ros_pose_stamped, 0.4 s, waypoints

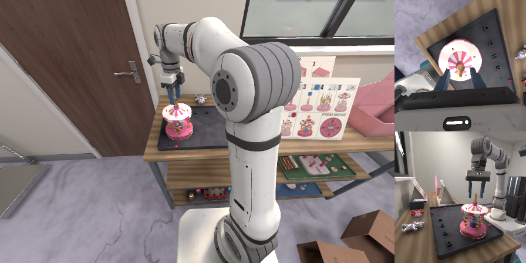R 524 224 209, 0 0 -100, 93 -36 1, 48. Base. Camera 5 147 518, 71 -3 -71, -4 -100 0
pose: {position: {x: 0.5241, y: 0.2243, z: 0.2086}, orientation: {x: 0.824, y: 0.566, z: 0.001, w: 0.003}}
gripper: {position: 0.0483}
base: {forward: 0.0000, left: 0.0000, turn_left: 0.000}

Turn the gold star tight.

pose: {position: {x: 0.5246, y: 0.2244, z: 0.2082}, orientation: {x: 0.446, y: 0.895, z: 0.000, w: 0.007}}
base: {forward: 0.0001, left: 0.0000, turn_left: 0.000}
